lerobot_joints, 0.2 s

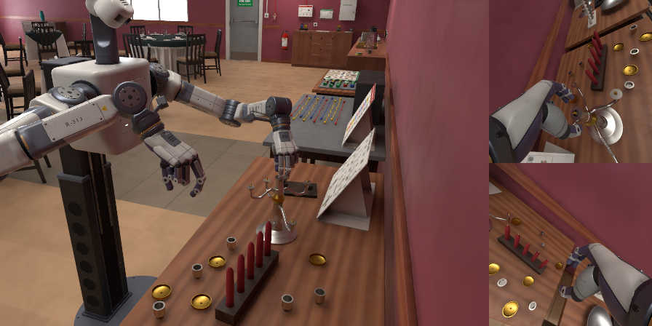R joints 65 79 -46 127 72 -81 45, 470 -330 375, 0 0 -100, 100 1 0, 47, tips 15 16 125, 24 78 125, 6 78 126, -10 41 66, -21 39 60. L joints 56 33 -48 91 72 -74 -17, 599 107 243, 0 0 -100, -50 87 0, 55, tips 15 -12 125, 24 -82 125, 6 -82 126, -10 -41 66, -21 -39 59. Torso joints 720. Base. Camera 842 -1004 769, -29 87 -40, 95 32 2
{"right_j1.pos": 64.8, "right_j2.pos": 79.5, "right_j3.pos": -46.4, "right_j4.pos": 127.4, "right_j5.pos": 71.6, "right_j6.pos": -81.3, "right_j7.pos": 44.7, "right_grip.pos": 49, "right_thumb_x.pos": 15.0, "right_thumb_y.pos": 15.8, "right_thumb_z.pos": 124.5, "right_index_x.pos": 23.6, "right_index_y.pos": 77.6, "right_index_z.pos": 125.3, "right_middle_x.pos": 6.0, "right_middle_y.pos": 78.0, "right_middle_z.pos": 125.6, "right_ring_x.pos": -9.6, "right_ring_y.pos": 40.6, "right_ring_z.pos": 66.3, "right_little_x.pos": -21.0, "right_little_y.pos": 38.6, "right_little_z.pos": 60.0, "left_j1.pos": 56.3, "left_j2.pos": 32.8, "left_j3.pos": -48.0, "left_j4.pos": 90.6, "left_j5.pos": 71.6, "left_j6.pos": -74.3, "left_j7.pos": -17.5, "left_grip.pos": 58, "left_thumb_x.pos": 14.7, "left_thumb_y.pos": -12.0, "left_thumb_z.pos": 124.7, "left_index_x.pos": 24.1, "left_index_y.pos": -82.2, "left_index_z.pos": 125.4, "left_middle_x.pos": 6.4, "left_middle_y.pos": -82.4, "left_middle_z.pos": 125.6, "left_ring_x.pos": -10.2, "left_ring_y.pos": -40.7, "left_ring_z.pos": 65.9, "left_little_x.pos": -21.3, "left_little_y.pos": -39.4, "left_little_z.pos": 59.2, "t1.pos": 720.4, "forward.pos": 0.0, "left.pos": 0.0, "turn_left.pos": 0.0}

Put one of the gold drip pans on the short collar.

{"right_j1.pos": 64.9, "right_j2.pos": 79.5, "right_j3.pos": -46.4, "right_j4.pos": 127.5, "right_j5.pos": 71.6, "right_j6.pos": -81.4, "right_j7.pos": 44.8, "right_grip.pos": 49, "right_thumb_x.pos": 15.1, "right_thumb_y.pos": 15.9, "right_thumb_z.pos": 124.5, "right_index_x.pos": 23.6, "right_index_y.pos": 77.7, "right_index_z.pos": 125.3, "right_middle_x.pos": 5.9, "right_middle_y.pos": 77.9, "right_middle_z.pos": 125.5, "right_ring_x.pos": -9.6, "right_ring_y.pos": 40.7, "right_ring_z.pos": 66.5, "right_little_x.pos": -21.2, "right_little_y.pos": 39.1, "right_little_z.pos": 59.5, "left_j1.pos": 58.8, "left_j2.pos": 34.6, "left_j3.pos": -46.2, "left_j4.pos": 93.8, "left_j5.pos": 73.1, "left_j6.pos": -77.9, "left_j7.pos": -13.9, "left_grip.pos": 58, "left_thumb_x.pos": 14.6, "left_thumb_y.pos": -12.1, "left_thumb_z.pos": 124.8, "left_index_x.pos": 24.1, "left_index_y.pos": -82.3, "left_index_z.pos": 125.3, "left_middle_x.pos": 6.3, "left_middle_y.pos": -82.4, "left_middle_z.pos": 125.6, "left_ring_x.pos": -10.3, "left_ring_y.pos": -40.3, "left_ring_z.pos": 66.0, "left_little_x.pos": -21.6, "left_little_y.pos": -39.4, "left_little_z.pos": 58.5, "t1.pos": 720.4, "forward.pos": 0.0, "left.pos": -0.1, "turn_left.pos": 0.0}
